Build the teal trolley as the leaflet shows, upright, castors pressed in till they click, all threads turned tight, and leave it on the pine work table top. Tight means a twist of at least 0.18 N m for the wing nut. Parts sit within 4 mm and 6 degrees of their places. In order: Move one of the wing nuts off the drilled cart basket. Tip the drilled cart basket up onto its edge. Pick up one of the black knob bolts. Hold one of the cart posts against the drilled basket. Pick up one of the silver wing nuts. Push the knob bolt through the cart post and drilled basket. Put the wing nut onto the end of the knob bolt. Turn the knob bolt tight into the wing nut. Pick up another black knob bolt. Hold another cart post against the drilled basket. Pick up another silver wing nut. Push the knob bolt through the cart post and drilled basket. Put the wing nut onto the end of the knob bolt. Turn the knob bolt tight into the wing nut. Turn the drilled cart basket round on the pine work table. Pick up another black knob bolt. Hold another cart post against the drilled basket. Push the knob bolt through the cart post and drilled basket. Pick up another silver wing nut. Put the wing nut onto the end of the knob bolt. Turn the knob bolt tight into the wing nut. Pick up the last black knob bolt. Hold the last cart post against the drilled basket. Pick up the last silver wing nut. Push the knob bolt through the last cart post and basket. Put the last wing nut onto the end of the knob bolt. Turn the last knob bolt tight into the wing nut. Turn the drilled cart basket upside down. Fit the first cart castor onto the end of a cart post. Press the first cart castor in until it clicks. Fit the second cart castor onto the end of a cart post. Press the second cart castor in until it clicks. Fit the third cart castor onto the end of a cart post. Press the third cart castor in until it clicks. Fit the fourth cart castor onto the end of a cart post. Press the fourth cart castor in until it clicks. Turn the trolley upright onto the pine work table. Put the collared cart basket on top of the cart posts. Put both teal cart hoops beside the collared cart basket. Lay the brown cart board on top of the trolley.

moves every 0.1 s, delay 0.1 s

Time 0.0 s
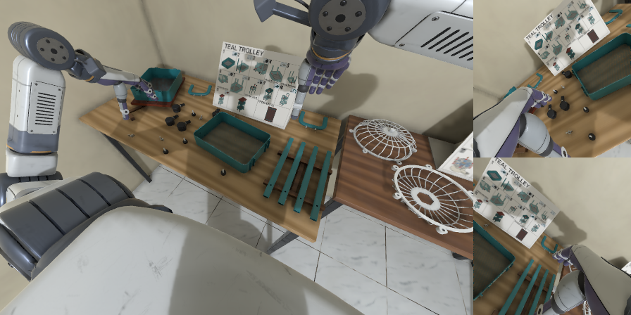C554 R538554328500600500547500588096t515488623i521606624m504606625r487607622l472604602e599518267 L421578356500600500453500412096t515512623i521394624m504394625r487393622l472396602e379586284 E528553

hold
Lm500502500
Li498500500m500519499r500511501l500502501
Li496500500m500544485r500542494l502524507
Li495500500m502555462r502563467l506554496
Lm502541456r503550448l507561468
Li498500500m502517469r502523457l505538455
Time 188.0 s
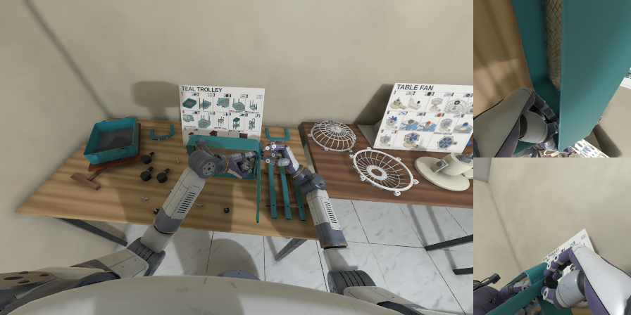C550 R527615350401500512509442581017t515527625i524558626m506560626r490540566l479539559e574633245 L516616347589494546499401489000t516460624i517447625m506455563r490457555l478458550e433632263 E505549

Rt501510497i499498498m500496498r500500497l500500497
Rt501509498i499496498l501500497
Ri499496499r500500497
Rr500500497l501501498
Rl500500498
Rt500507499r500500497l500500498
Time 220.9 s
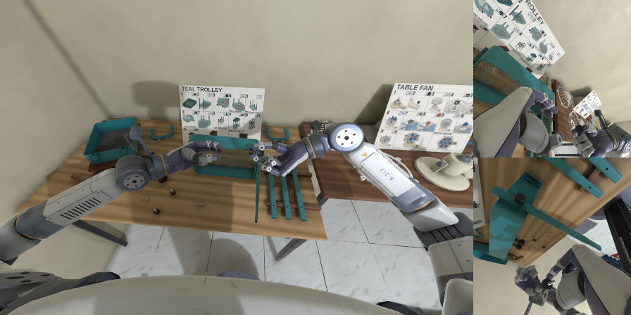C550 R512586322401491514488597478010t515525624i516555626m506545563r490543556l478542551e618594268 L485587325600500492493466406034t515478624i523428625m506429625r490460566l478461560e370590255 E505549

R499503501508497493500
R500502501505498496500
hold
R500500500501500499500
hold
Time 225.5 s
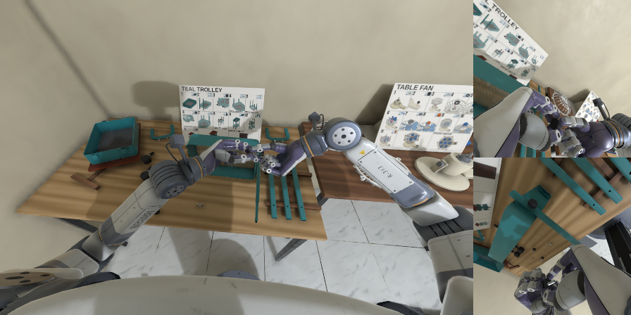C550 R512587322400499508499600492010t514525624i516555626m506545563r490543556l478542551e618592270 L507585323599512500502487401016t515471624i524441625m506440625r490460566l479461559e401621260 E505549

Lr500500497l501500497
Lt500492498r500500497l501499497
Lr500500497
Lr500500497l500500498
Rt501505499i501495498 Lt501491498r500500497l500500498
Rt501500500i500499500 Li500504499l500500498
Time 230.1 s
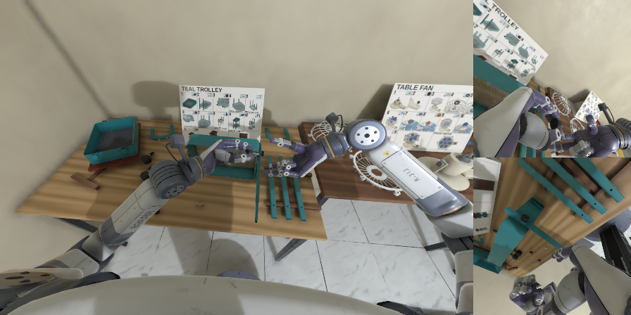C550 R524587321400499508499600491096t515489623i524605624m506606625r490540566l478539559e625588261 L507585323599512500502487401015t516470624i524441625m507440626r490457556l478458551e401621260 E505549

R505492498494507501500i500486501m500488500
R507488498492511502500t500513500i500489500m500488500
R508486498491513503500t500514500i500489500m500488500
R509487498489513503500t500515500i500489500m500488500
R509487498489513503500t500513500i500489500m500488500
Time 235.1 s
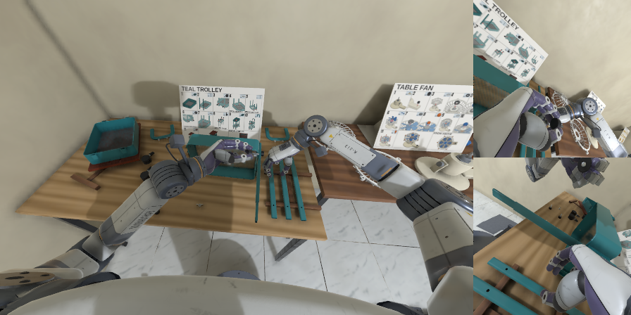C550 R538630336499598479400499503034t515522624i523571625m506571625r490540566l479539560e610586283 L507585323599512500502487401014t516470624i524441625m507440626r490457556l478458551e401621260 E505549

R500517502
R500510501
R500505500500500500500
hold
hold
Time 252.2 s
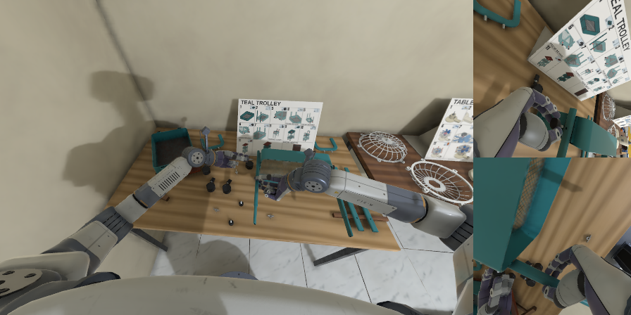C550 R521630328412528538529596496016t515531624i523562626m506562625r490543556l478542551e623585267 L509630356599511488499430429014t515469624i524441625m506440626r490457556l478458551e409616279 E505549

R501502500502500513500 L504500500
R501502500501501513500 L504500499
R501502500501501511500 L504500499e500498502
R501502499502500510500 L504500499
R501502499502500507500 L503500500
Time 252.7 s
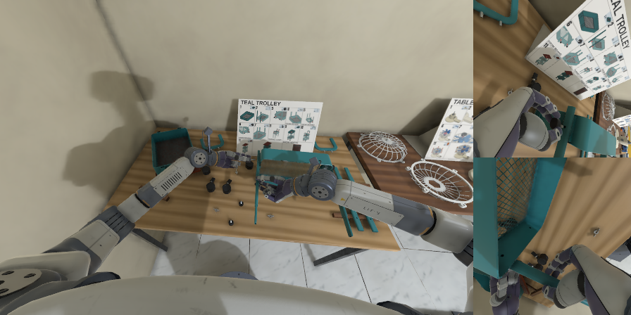C550 R521631328408507539507600499016t515531624i523562626m506562625r490543556l478542551e626587260 L511630356599511488499430429014t515469624i524441625m506440626r490457556l478458551e410617280 E505549

R501501500
R501500500501500501500 L501500500t501489497m500507497
hold
hold
hold
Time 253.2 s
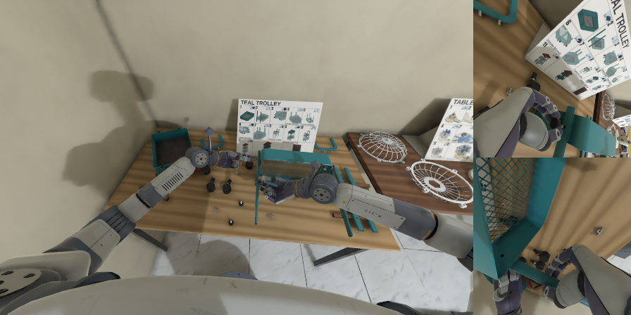C550 R522631328408501539502600501016t515531624i523562626m506562625r490543556l478542551e627587258 L512630355599511488499430429014t516469624i524441625m506440626r490457556l478458551e411617280 E505549

hold
L501500500500500501500
L503499500
L505499500500500501500
L505500499500501501500
L506500499
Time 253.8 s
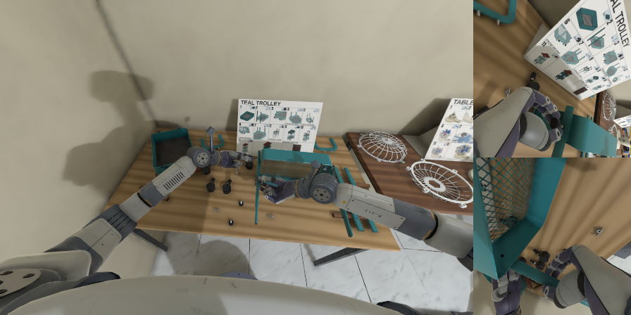C550 R522631328408501539502600501016t515531624i523562626m506562625r490543556l478542551e627587258 L514630355598512488500430429014t516469624i524441625m506440626r490457556l478458551e412616281 E505549

L506500499
L506500499
L506500499
L507500499
L507500499
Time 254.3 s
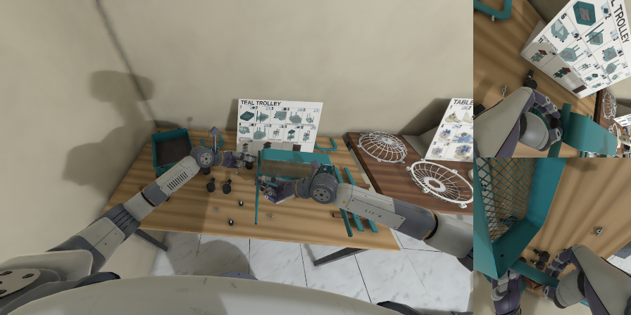C550 R522631328408501539502600501016t515531624i523562626m506562625r490543556l478542551e627587258 L517630355598513488500430429014t516469624i524441625m506440626r490457556l478458551e414617282 E505549

L506500500i498505498
L504500500
L503500499
hold
hold
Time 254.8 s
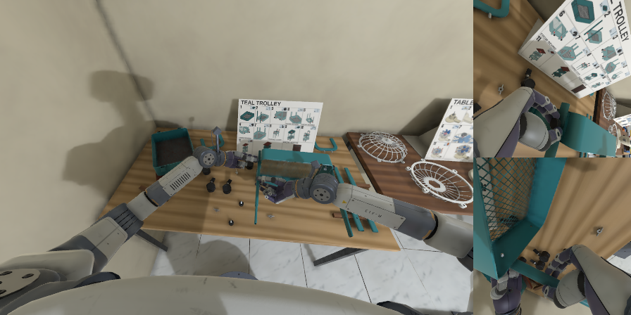C550 R522631328408501539502600501016t515531624i523562626m506562625r490543556l478542551e627587258 L519630355598513488500430429014t516470624i523441625m506440626r490457556l478458551e415617282 E505549

hold
Rt500508498i500495499m500496499
Rt500503500i500498500m500499500
Rt500499500i500501500m500501500
Rt500497500i499503500m500503500
Rt500495500i499505500m500505500
Rt500492500i500510499m500508500r500498504l500500503
Rt500495500i501507499r500499503l500499503
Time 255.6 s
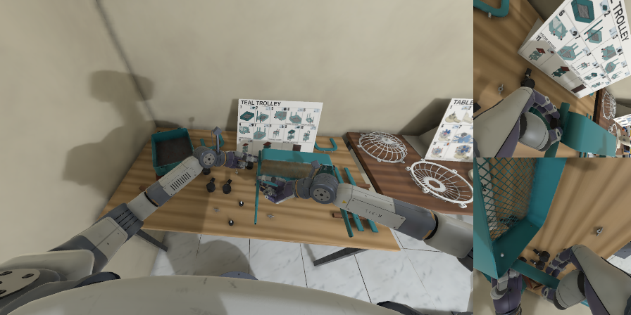C550 R522631328408501539502600501025t515526624i523566626m506566625r490543556l478542551e627587258 L519630355598513488500430429014t516470624i523441625m506440626r490457556l478458551e415617282 E505549

Rr500498507l501498506
Rm500501500r500499504l500499503
Ri500499500r500500504l500500503
Rr500500502l500500502
Rr500500502
Rr500500502
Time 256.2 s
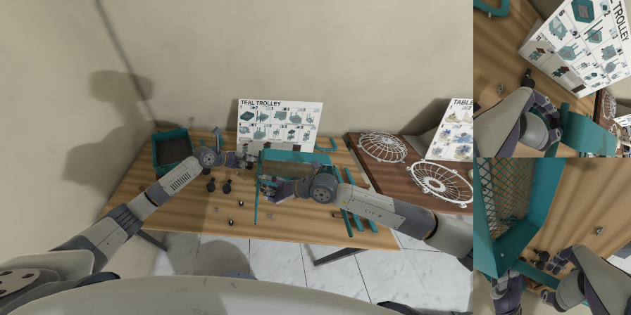C550 R522631328408501539502600501034t515522624i524571625m506572625r490541564l478540558e627587258 L519630355598513488500430429014t516470624i523441625m506440626r490457556l478458551e415617282 E505549

R503500499r500500502l500500501
R507500497r500499501
R513500494r500499501
R517500492l501499501
R520500492
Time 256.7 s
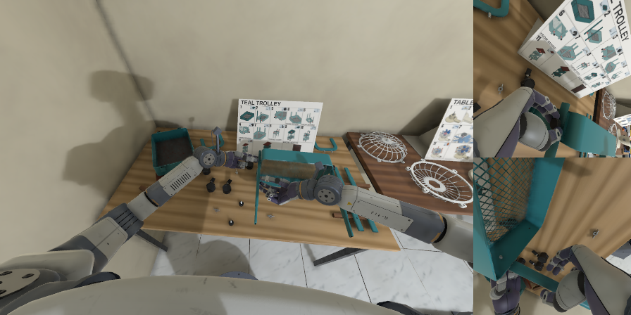C550 R526631326408501539502600501034t515522624i524571625m506572625r490540566l478540559e629586255 L519630355598512488500430429014t516470624i523441625m506440626r490457556l478458551e416617282 E505549

R519500493
R514499494
R509500496
R505500498
hold
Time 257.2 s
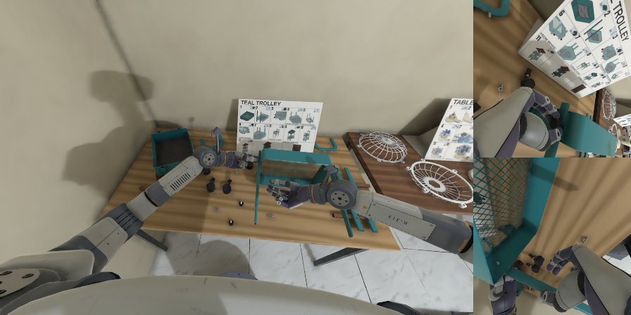C550 R533631323408501539502600501034t515522624i524571625m506572625r490540566l479539560e633581249 L519630355598513488500430429014t516470624i523441625m506440626r490457556l478458551e415617282 E505549

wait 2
Rt501499501i500502501m500499500
Rt500492501i498511502m499491494
Rt500480502i496522502m499476477
Rt500472499i495528499m500476462
Rt500474497i494523496m501485462 Lt499489497i500504499m500508496
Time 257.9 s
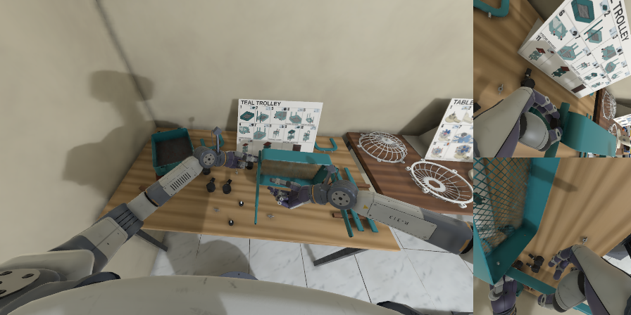C550 R533631323408501539502600501052t515504626i520593627m505548602r490540566l479539560e633581249 L519630355598513488500430429014t516470624i523441625m506440626r490457556l478458551e415617282 E505549

Ri495512496m501495477
Rm500498490
Rm500499494
hold
hold
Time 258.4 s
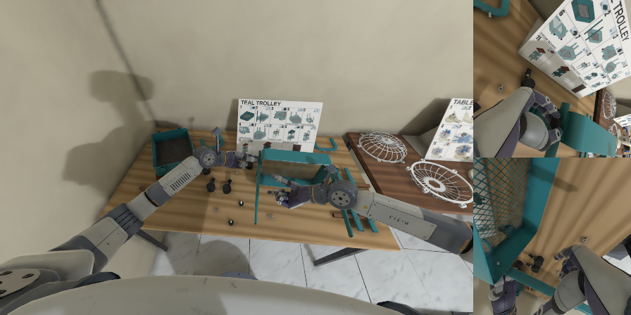C550 R533631323408501539502600501071t515488623i515605623m506543576r490540566l479539560e633581249 L519630355598513488500430429014t516470624i524441625m506441626r490457556l478458551e415617282 E505549

Rm500500499
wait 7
R500499499499501501500t500506501i499488502
R499498498498502504500t501512501i500481502
R498496497495504508500t500515501
R497494496493506511500t500513500i500488500
R497492495492507513500t500513500i500488500
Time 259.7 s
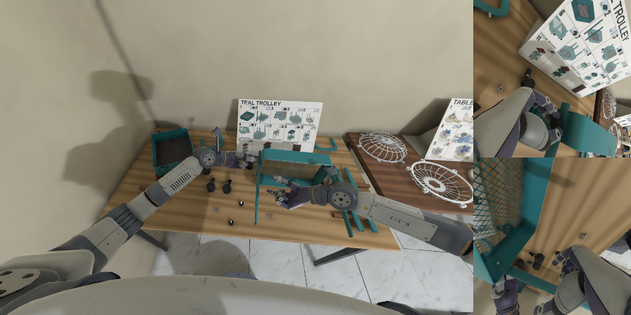C550 R533629322410496543493600496049t515501624i515587625m506543575r490540566l479539560e634581247 L519630355598513488500430429014t515470624i524441625m506441626r490457556l478458551e415617282 E505549

R497492494492507514500t500513500i500488500
R496492495491507514500t500512500i500488500
R496492495491507514500t500510500i500488500
R497493495490507514500t500509500i500489500 Lt501489497i499504499m500507497
R497494495490508514500t500509500i500494500
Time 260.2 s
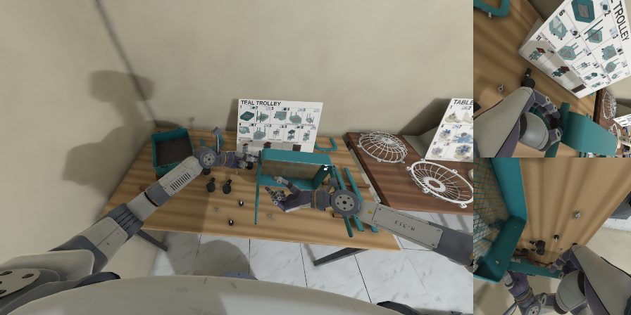C550 R531625320419483556469594483024t515518624i515571626m506543574r490540566l479539560e634583243 L519630355598513488500430429014t515470624i524441625m506441626r490457556l478458551e415617282 E505549

R497494496491508514500t500510500i500496500
R498495496490507514500t500502499i500495499r500500499
R499495496490507513500t500505499i501490498m500500497r500500497l500501498
R499496497490508513500t500501500i500498500m500501500r500500499l500501500
R499497497490508514500t500505499i500497499m500500499l500500499
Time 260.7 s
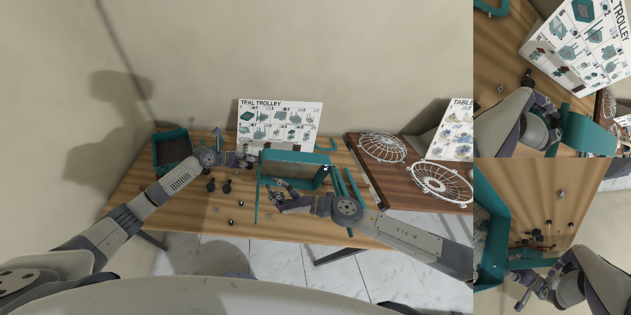C550 R530621318433477570444578473009t515527624i516560625m506543574r490540565l479539559e633587237 L519630355598513488500430429014t516470624i524441625m507441626r490457556l478458551e415617282 E505549

R500498497490507514500t500502501i499505501m500500502r500500502l500499501
R501498498489507513500m500500501r500500501
R501499499489507513500l500500501
R501500500489507513500
R502501499489507513500
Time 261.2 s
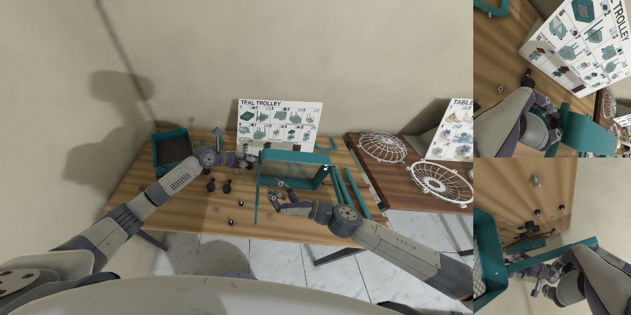C550 R531620317451478585421552468007t515531625i515562625m506544574r490540566l479539560e629596228 L519630355598513488500430429014t516470624i524441625m507441626r490457556l478458551e415617282 E505549

R502501499489507513500
R502501500489507513500
R502502501489507513500
R503503501489507513500
R503503501488507512500
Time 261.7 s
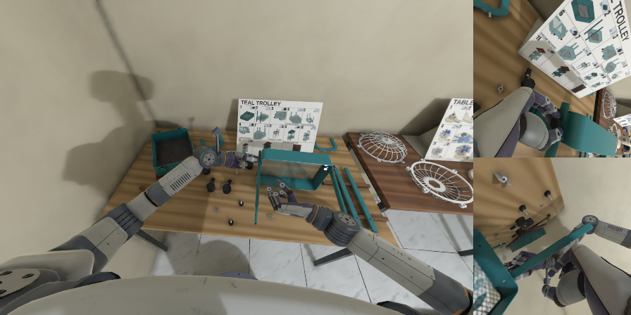C550 R533621318467488594407525471007t515531625i515562625m506544574r490540566l478539560e625603220 L519630355598513488500430429014t516470624i524441625m507441626r490457556l478458551e415617282 E505549

R503503501488507512500
R502503501489507512500
R502504501489507512500
R502504501488507512500
R502504501488507512500
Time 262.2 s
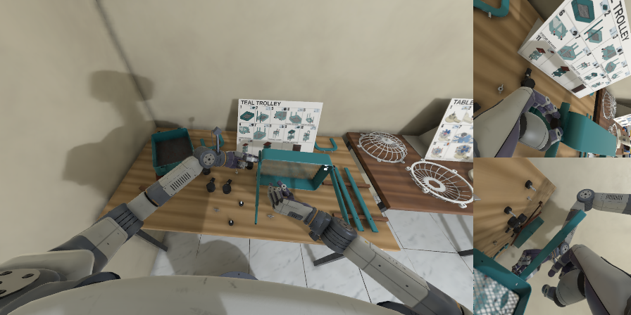C550 R535624319480501598402500480007t515531625i515562625m506544574r490540566l478539560e621607216 L519630355598513488500430429014t516470624i524441625m507441626r490457556l478458551e415617282 E505549

R502504501488507512500
R501503501489507512500
R500503501489507512500
R500503501489506511500
R501502500493504507500
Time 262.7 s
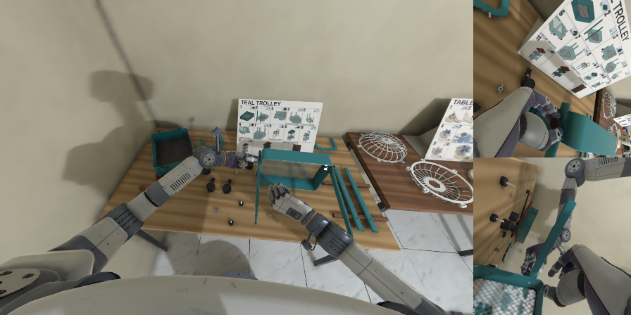C550 R536626319490520597403475496007t515531625i515562625m506544574r490540566l478539560e615612211 L519630355598513488500430429014t516470624i524441625m507441626r490457556l478458551e415617282 E505549

R501501500
hold
hold
R499501500495502505500
R499503500490505510500
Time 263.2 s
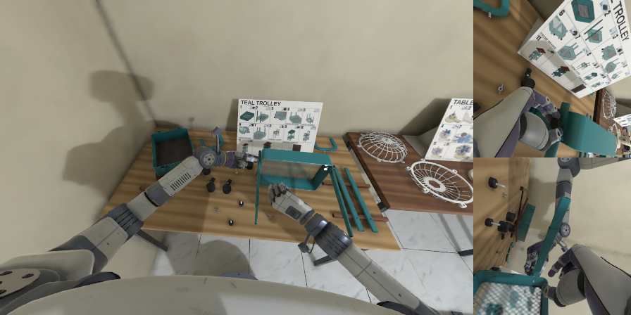C550 R536627319493526596405468501007t515531625i515562625m506544574r490540566l478539560e613613209 L519630355598513488500430429014t516470624i524441625m507441626r490457556l478458551e415617282 E505549

R499503500488507512500
R499502500487507513500
R498502499487507512500
R498503499487507512500
R497502499488507512500
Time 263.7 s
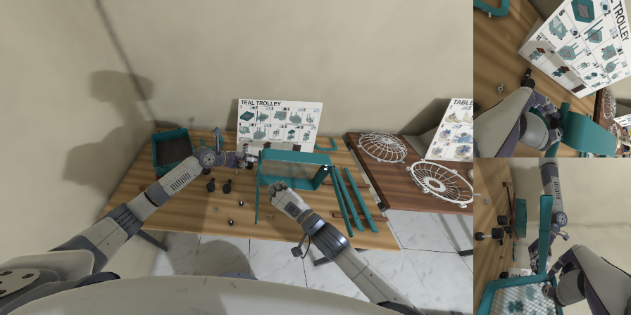C550 R535629319496545589415452520007t515531625i515562625m506544574r490540566l478539560e608617207 L519630355598513488500430429014t516470624i524441625m507441626r490457556l478458551e415617282 E505549

R497502498488506511500
R497502498488506511500
R498502498488507511500
R497502498487507512500e479510493
R497502497487507512500
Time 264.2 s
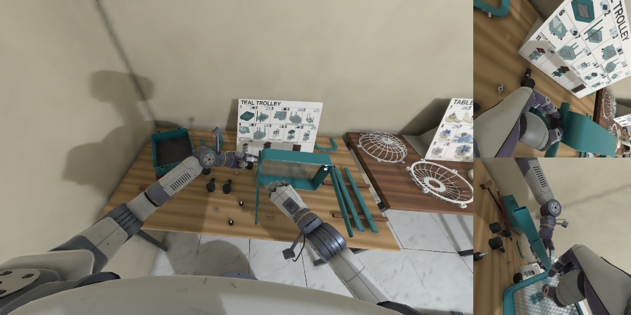C550 R533631318494565575433442545007t515531625i515562625m506544574r490540566l478539560e597623203 L519630355598513488500430429014t516470624i524441625m507441626r490457556l478458551e415617282 E505549

R498503497487506511500
R499503497487506511500
R499504497487506511500
R499505497487507511500
R500505497487507510500
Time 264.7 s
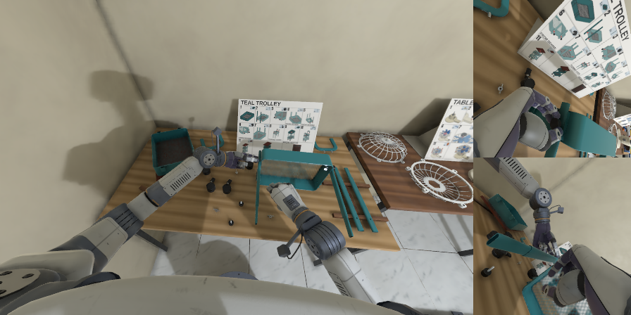C550 R532634315486580558452443567007t515531625i515562625m506544574r490540566l478539560e588627201 L519631355598513488500430429014t516470624i524441625m507441626r490457556l478458551e416618282 E505549

R501505496487506511500
R502506496487506511500
R503507496486506510500
R503507497486506510500
R504508497487506510500
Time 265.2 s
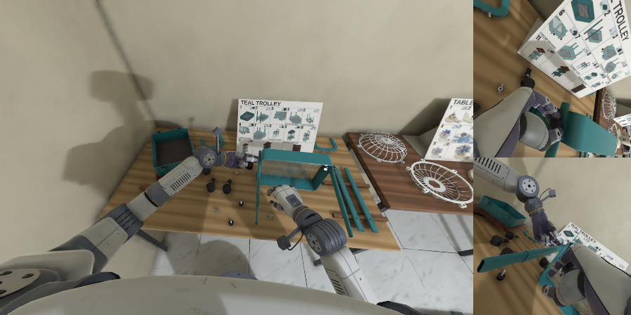C550 R532637313476588541470453583007t515531625i515562625m506544574r490540566l478539560e583629201 L519631355598513488500430429014t516470624i524441625m507441626r490457556l478458551e415618282 E505549

R505510496487506510500
R506510496486506511500
R507511497486506510500e493503502
R508512497486506510500e494503502
R508512496486506510500
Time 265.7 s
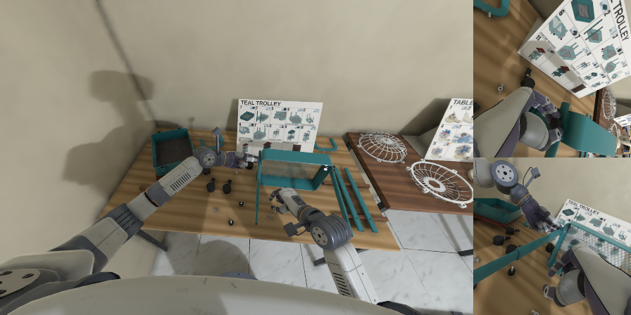C550 R534643310462590521488472595007t515531625i515562625m506544574r490540566l478539560e579630201 L519631355598513488500430429014t516470624i524441625m507441626r490457556l478458551e415618282 E505549

R508513496486506509500
R508515496487505509500
R508516497489504508500
R506517498492503505500
R504517499495502503500
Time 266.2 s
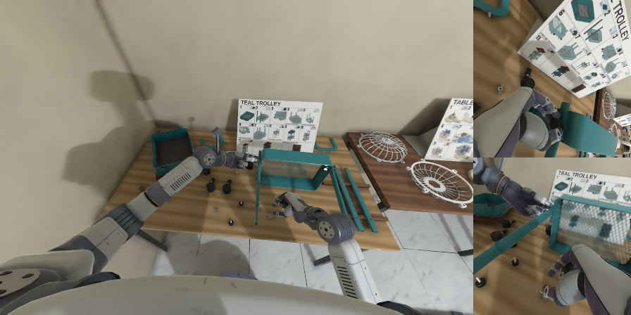C550 R538650307447585504500495600007t515531625i515562625m506544574r490540566l478539560e579631202 L519631355598513488500430429014t516470624i524441625m507441626r490457556l478458551e415617282 E505549

R501514499
R501510500
R500505500
hold
hold
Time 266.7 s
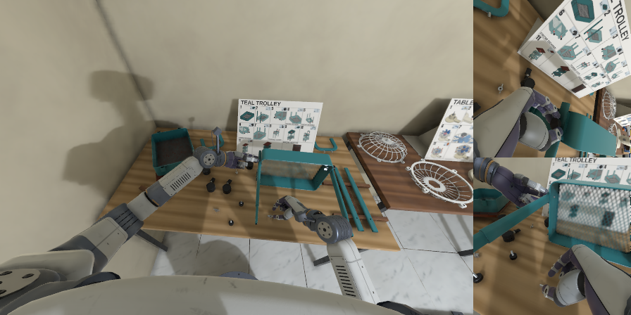C550 R539656307445584502502500600007t515531625i515562625m506544574r490540566l478539560e579631202 L519631355598513488500430429014t516470624i524441625m507441626r490457556l478458551e415617282 E505549

hold
R500502500
R500504500
R500508500
R501511499
R501512499
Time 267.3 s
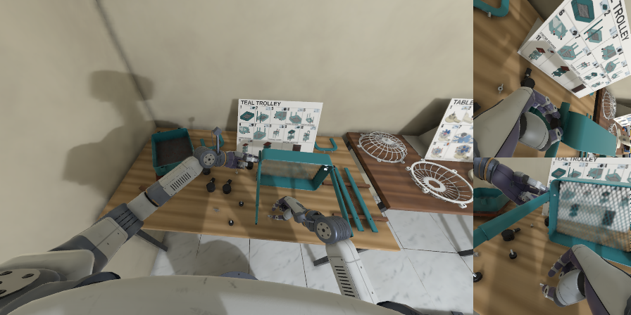C550 R538659307445584502502500600007t515531625i515562625m506544574r490540566l478539560e578631201 L519631355598513488500430429014t516470624i524441625m507441626r490457556l478458551e415617282 E505549

R500513500500501500500
R500513500
R500512500
R500509500
R500505500
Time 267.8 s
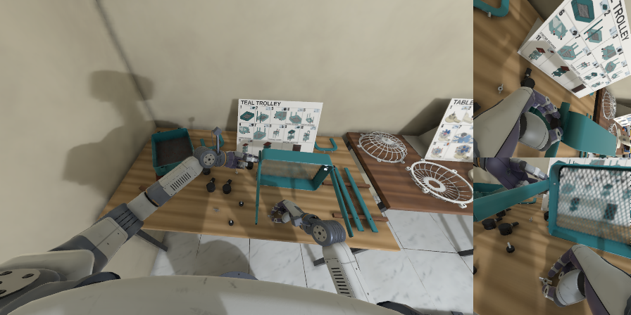C550 R539666307445584502503500600007t515531625i515562625m506544574r490540566l478539560e578631200 L519631355598513488500430429014t516470624i524441625m507441626r490457556l478458551e415617282 E505549

R500502500
hold
hold
Rt500506500i501495500
hold
Rt499507499i500495500
